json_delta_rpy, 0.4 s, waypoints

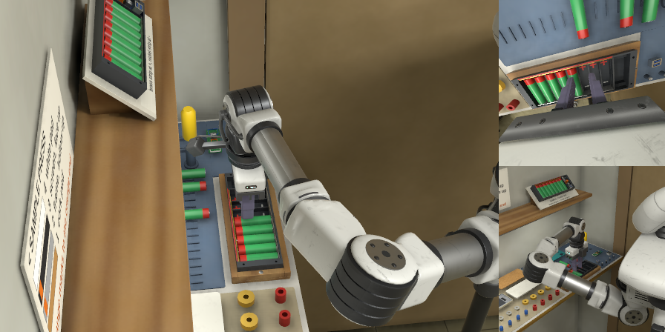R 601 -268 44, 0 -6 -100, -21 -98 6, 27. Camera 899 635 1021, -23 -69 -68, -95 32 0

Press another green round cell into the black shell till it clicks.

{"arm": {"position": {"x": 57.1, "y": -25.2, "z": 2.3}, "rotation": {"roll": 1.3, "pitch": -3.8, "yaw": -0.1}}}
